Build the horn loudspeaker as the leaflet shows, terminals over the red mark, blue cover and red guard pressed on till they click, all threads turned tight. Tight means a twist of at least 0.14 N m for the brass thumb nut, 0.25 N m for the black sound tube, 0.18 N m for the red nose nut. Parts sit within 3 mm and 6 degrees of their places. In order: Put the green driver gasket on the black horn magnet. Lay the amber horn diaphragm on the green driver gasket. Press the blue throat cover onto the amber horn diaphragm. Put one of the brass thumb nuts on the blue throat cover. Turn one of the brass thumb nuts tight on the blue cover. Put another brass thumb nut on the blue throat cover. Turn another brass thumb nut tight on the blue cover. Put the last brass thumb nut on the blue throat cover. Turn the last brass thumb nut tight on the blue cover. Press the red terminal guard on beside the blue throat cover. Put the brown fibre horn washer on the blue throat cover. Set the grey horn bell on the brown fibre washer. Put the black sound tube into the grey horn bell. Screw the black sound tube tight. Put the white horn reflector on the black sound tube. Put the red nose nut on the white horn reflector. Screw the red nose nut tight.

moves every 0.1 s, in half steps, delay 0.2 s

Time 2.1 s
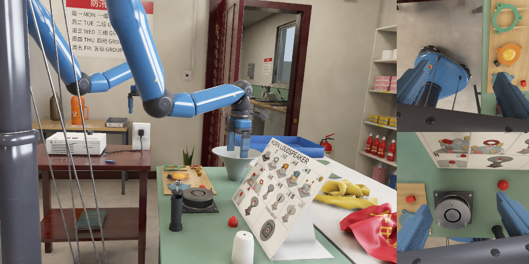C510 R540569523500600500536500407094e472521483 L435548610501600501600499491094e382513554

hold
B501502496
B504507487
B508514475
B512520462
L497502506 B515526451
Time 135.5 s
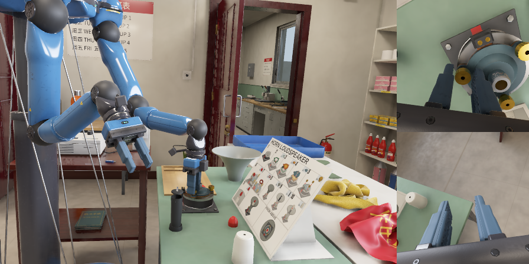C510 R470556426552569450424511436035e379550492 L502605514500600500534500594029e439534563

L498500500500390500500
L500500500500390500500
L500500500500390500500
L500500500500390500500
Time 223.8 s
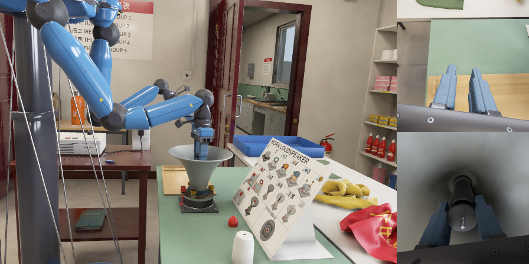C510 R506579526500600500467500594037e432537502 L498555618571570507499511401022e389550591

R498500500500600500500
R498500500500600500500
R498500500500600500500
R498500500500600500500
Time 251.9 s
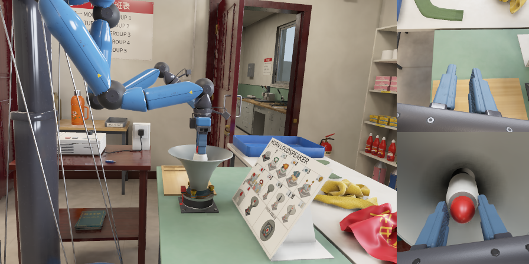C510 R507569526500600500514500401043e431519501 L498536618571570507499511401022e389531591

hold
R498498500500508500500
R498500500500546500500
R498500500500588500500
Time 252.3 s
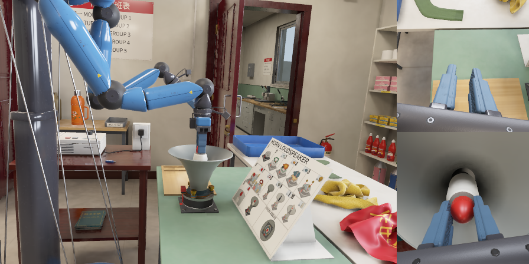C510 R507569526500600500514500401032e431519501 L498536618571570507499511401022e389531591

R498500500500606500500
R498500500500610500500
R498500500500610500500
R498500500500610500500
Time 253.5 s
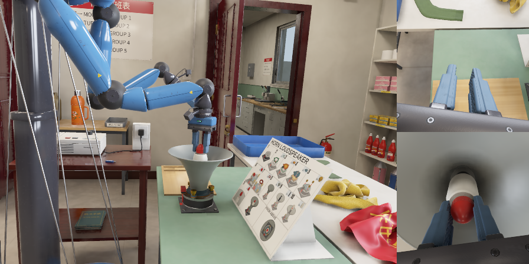C510 R506569526500600500418500558032e431518501 L498536618571570507499511401022e389531591

R500498500502610500500
R500500500500610500500
R500500500500610500500
R500500500500610500500
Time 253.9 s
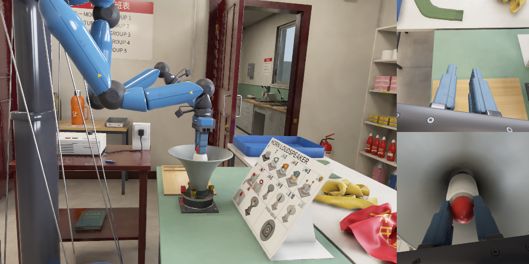C510 R506569526500600500478500598032e431518501 L498536618571570507499511401022e389531591

R500500498500610500500
R500500498500612500500
R500500498500612500500
R500500498500610500500
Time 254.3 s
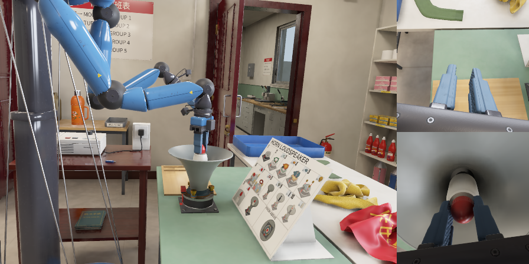C510 R506569526500600500557500582032e431518501 L498536618571570507499511401022e389531591

R500500498500610500500
R500500498500610500500
R500500498500610500500
R500500498500610500500
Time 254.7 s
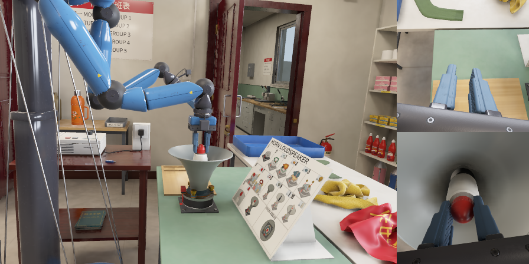C510 R506569526500600500599500512032e431518501 L498536618571570507499510401022e389531591

R500498498500610500500
R498498498500602500506
R498498500500564500500
hold
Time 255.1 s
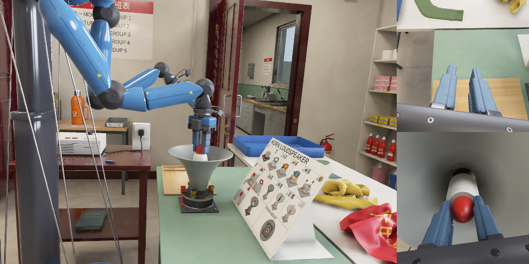C510 R507569526500600500575500434032e431519501 L498536618571570507499510401022e389531591

R498498498500504500500
hold
R500500500
hold
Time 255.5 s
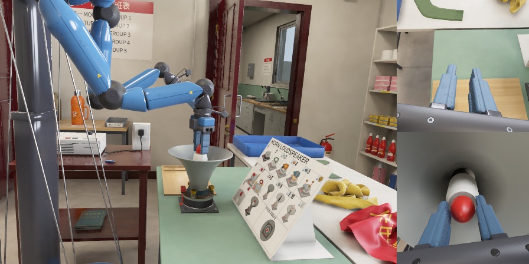C510 R506569526500600500554500416038e431519501 L498536618571570507499511401022e389531591

hold
hold
hold
R498498500500452500500
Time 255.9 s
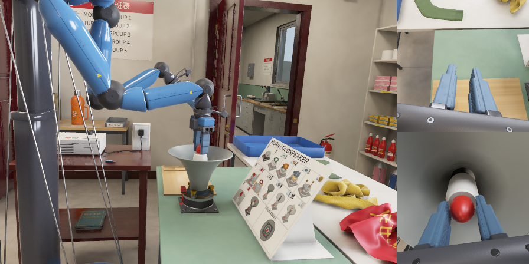C510 R506569526500600500554500416038e431519501 L498536618571570507499511401022e389531591

R498500500500406500500
R500500500500392500500
R500500500500390500500
R500498500500390500500
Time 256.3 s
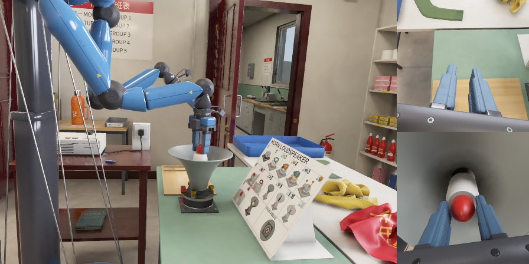C510 R506569526500600500579500439038e431519501 L498536618571570507499511401022e389531591

R500500500500390500500
R500500500500390500500
R500500500500390500500
R500498500500390500500
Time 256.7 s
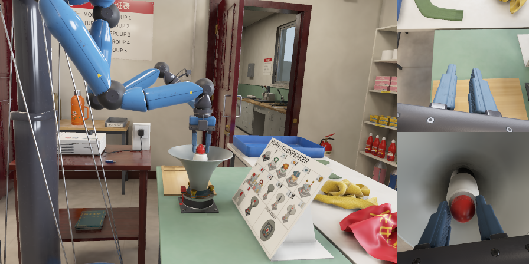C510 R506569526500600500598500518038e431519501 L498536618571570507499511401022e389531591

R500498500500390500500
R500500500500390500500
R498500500500390500500
R498500500500390500500
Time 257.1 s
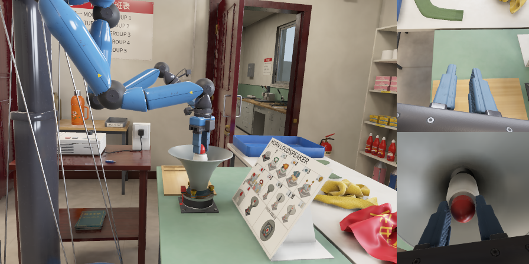C510 R506569526500600500553500585038e431518501 L498536618571570507499511401022e389531591

R500500500500390500500
R500500500500390500500
R500498500500390500500
R500500500500390500500
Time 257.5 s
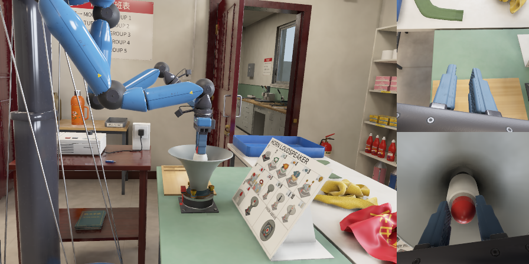C510 R506569526499600500472500596038e431518501 L498536618571570507499511401022e389531591

R500500500500390500500
R500500500500392500500
R500498500500392498500
R500498500500390498500
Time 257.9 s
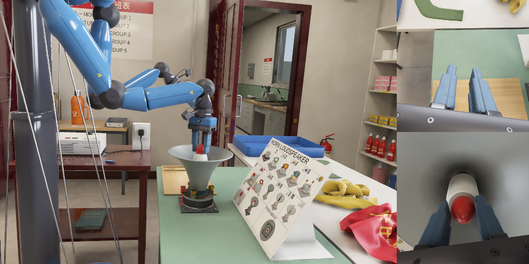C510 R506569526499600500410499544038e431518501 L498536618571570507499511401022e389531591

R498500500498388500500
R500500500498390500500
R500500500500390500500
R500500500500390500500
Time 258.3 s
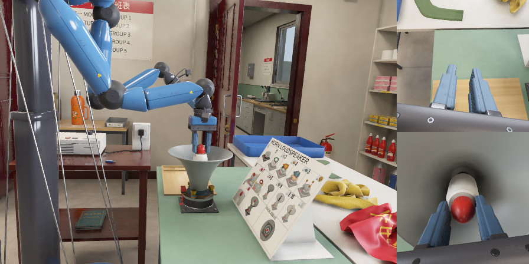C510 R506569526500600499407500463038e431518501 L498536618571570507499511401022e389531591

R500500500500390500500
R500498500500390500500
R500498500500398500500
R498500500500436500500
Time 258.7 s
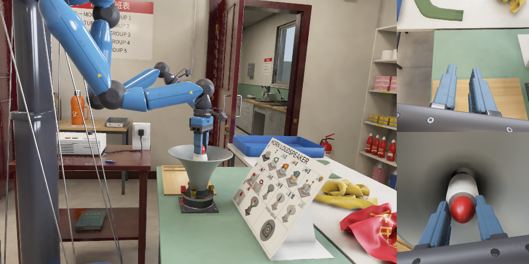C510 R507569526500600499465500406038e431518501 L498536618571570507499511401022e389531591

R498500500
hold
R500498500500500500492
hold
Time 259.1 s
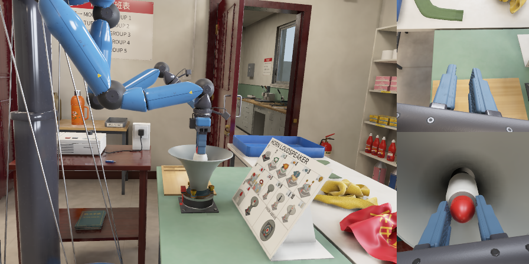C510 R506569526500600500514500401038e431519501 L498536618571570507499511401022e389531591

hold
R500500500
hold
hold
R500500500500508500500
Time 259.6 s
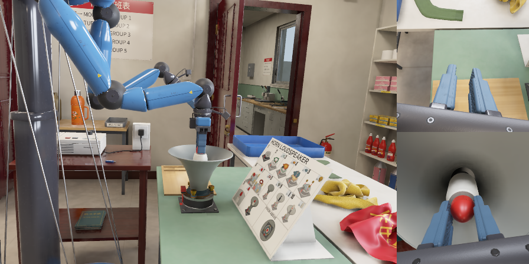C510 R506569526500600500514500401032e431519501 L498536618571570507499511401022e389531591

R500500500500546500500
R500500500500588500500
R500500500500606500500
R500500500500610500500
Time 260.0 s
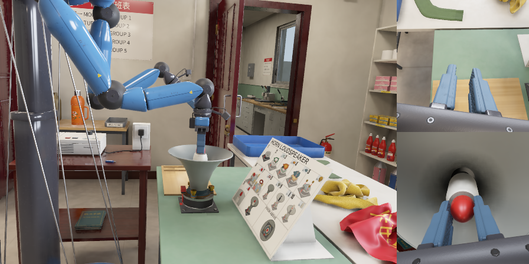C510 R506569526500600499490499401032e431518501 L498536618571570507499511401022e389531591

R500500500500610500500
R500500498500610500500
R500500498500610500500
R500500500500610500500
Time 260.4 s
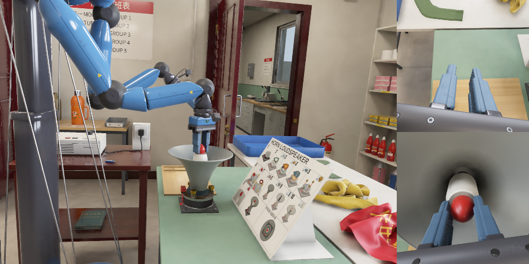C510 R506569526500600500414499449032e431518502 L498536618571570507499511401022e389531591

R500500500500610500500
R500500498500610500500
R500500498500610500500
R500500500500612500500
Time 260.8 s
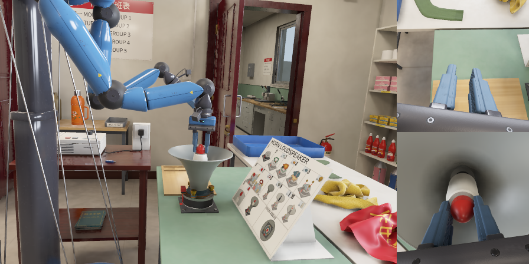C510 R506569526499600500402499519032e431518502 L498536618571570507499511401022e389531591

R500500500500612500500
R500500500500610500500
R498500500500610500500
R498500500500610500500
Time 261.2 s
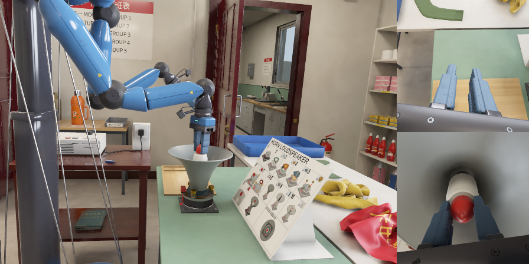C510 R506569526499600500458500591032e431518501 L498536618571570507499511401022e389531591

R500500500500610500500
R500500500500610500500
R500500500500610500500
R500500500500610500500
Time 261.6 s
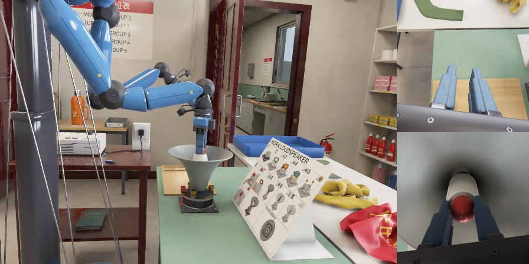C510 R506569526500600500539500592032e431518501 L498536618571570507499511401022e389531591

R500500500500610500500
R500500500500610500500
R500500500500610500500
R500500500500610500500
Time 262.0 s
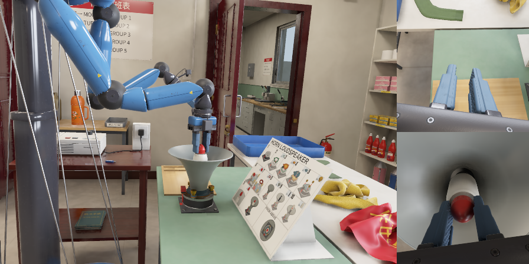C510 R506569526500600500591500542032e431518501 L498536618571570507499511401022e389531591

R500500500500612500500
R500500500500610500500
R500500500500610500500
R500500500500602500505
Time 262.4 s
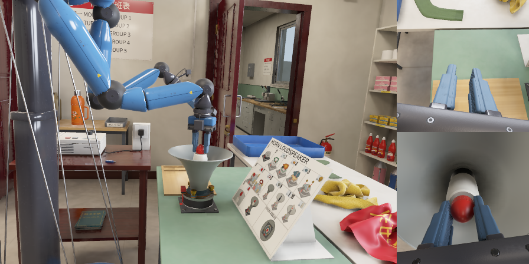C510 R506569526500600500592500460032e431519501 L498536618571570507499511401022e389531591

R500500500500564500500
hold
hold
R500500500500500500500
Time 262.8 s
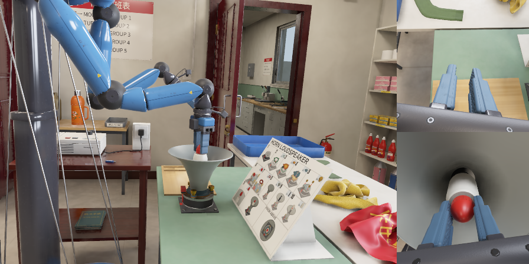C510 R506569526500600500554500416033e431519501 L498536618571570507499511401022e389531591

hold
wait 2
R500498500500454500500
R500500500500408500500
R500500500500392500500
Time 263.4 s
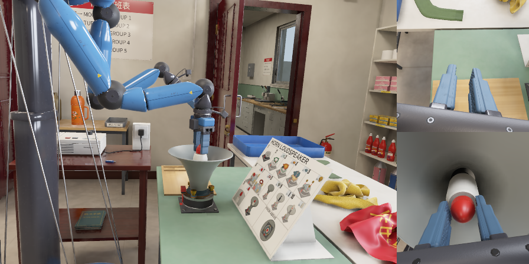C510 R506570526500600500558500418037e431519501 L498536618571570507499511401022e389531591

R500500500500390500500
R500498500500390500500
R498498500500390500500
R498500500500390500500
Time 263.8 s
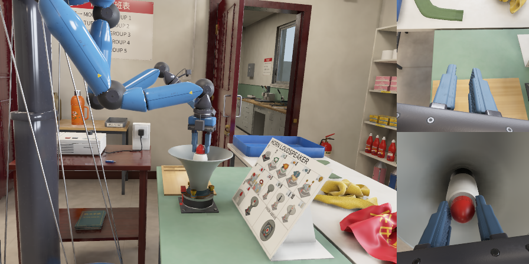C510 R507570526500600500599500486037e431519501 L498536618571570507499511401022e389531591

R500500500500390500500
R500500500500390500500
R500500500500390500500
R500500500500390500500
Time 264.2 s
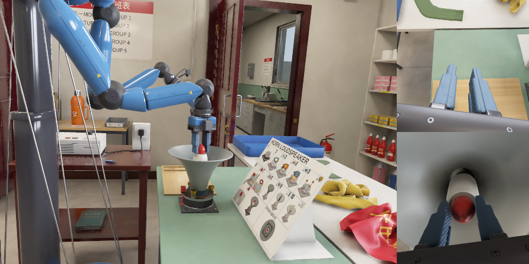C510 R506569526500600500577500564037e431519501 L498536618571570507499511401022e389531591

R500498500500390500500
R500498500500390500500
R500500500498390500500
R498500500498390500500
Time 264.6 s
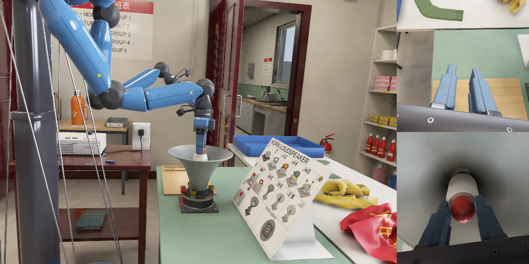C510 R506569526500600501504499600037e431518501 L498536618571570507499511401022e389531591

R498500500500390500500
R500500500500390500500
R500500500500390500500
R500498500500390500500
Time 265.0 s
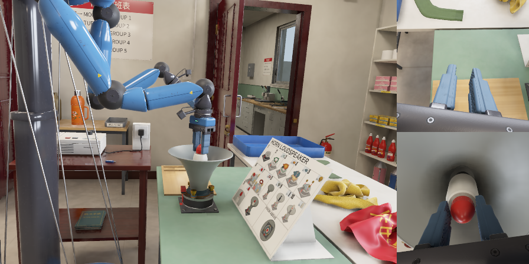C510 R506570526500600500428500570037e431518501 L498536618571570507499511401022e389531591

R500498500500390500500
R500500500500390500500
R500500500500390500500
R500500500500390500500
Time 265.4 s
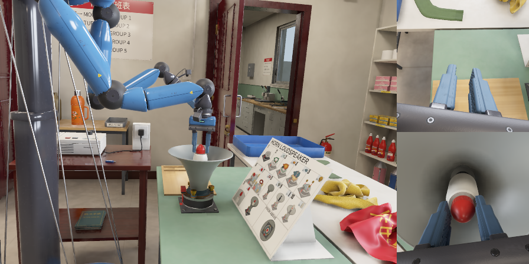C510 R506569526500600500400500493037e431518501 L498536618571570507499511401022e389531591

R500500500500390498500
R500500500500390498500
R498500500500388500500
R500498500500390500500
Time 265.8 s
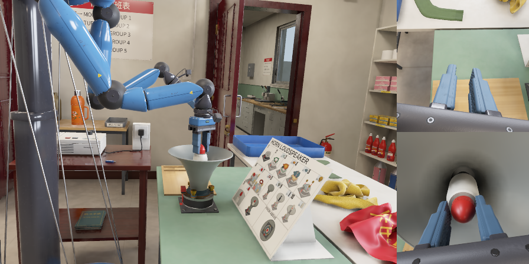C510 R507570526500600500447500415037e431519501 L498536618571570507499511401022e389531591

R500498500500398500500
R500498500500436500500
hold
R500500500
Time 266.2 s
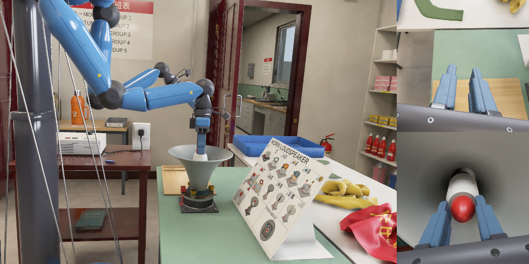C510 R506569526500600500510500401037e431518501 L498536618571570507499511401022e389531591

R500500500500500498492
hold
hold
hold
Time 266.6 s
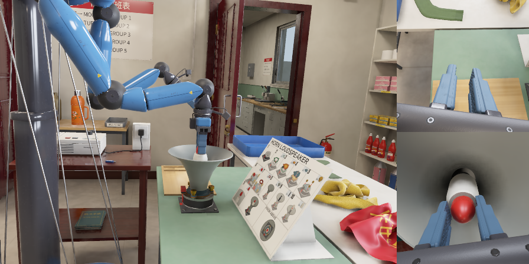C510 R507569526501600500514500401037e431519501 L498536618571570507499511401022e389531591

hold
hold
R500500500500508500500
R500500500500546500500
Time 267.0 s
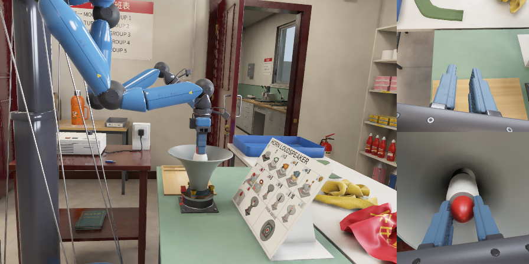C510 R507569526501600500514500401032e430519501 L498536618571570507499511401022e389531591

R500500500500588502500
R500500500500606502500
R500500500500610500500
R500500500500610500500
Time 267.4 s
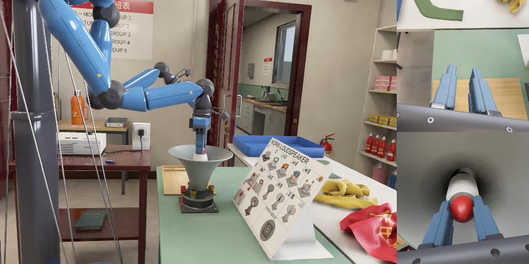C510 R507569526500600500470500405032e431518501 L498536618571570507499511401022e389531591

R500500500500610500500
R500500500500612500500
R500500500500610500500
R500500500500610500500
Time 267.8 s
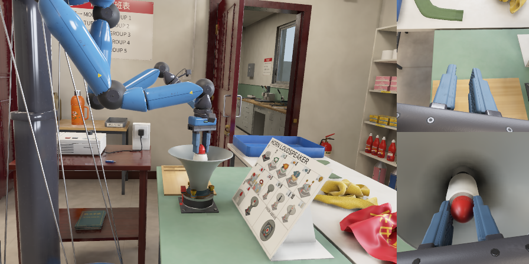C510 R506569526500600500409500458032e431518501 L498536618571570507499511401022e389531591

R500500500500610500500
R500500500500610500500
R500500500500610500500
R500500500500612500500
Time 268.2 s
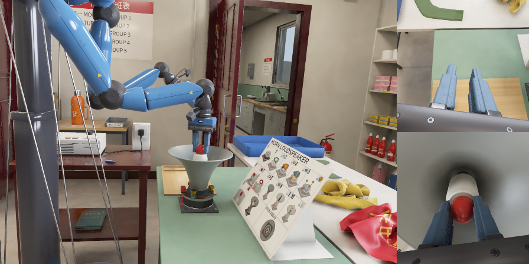C510 R506570526500600500408500540032e431518501 L498536618571570507499511401022e389531591

R500500500500610500500
R500500500500610500500
R500500500500610500500
R500500500500610500500
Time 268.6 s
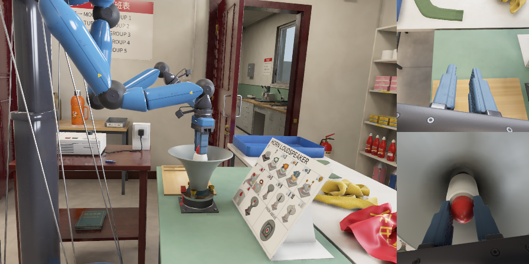C510 R506570526500600500468500595032e431518501 L498536618571570507499511401022e389531591

R500500500500610500500
R500500500502610500500
R500500500500610500500
R500500500500610500500
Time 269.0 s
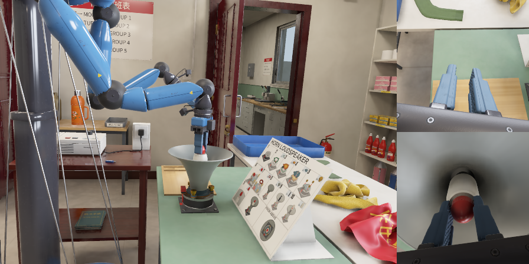C510 R506570526500600500549500587032e431518501 L498536618571570507499511401022e389531591

R500500500500610500500
R500500500500610500500
R500500500500610500500
R500500498500610500500
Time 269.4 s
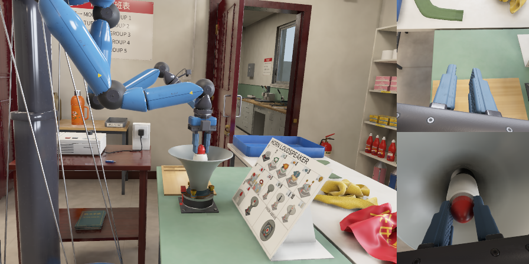C510 R506570526500600500597500522032e431518501 L498536618571570507499511401022e389531591

R500500498500610500500
R500500500500612500500
R500500500500604500506
R500500500500564500500
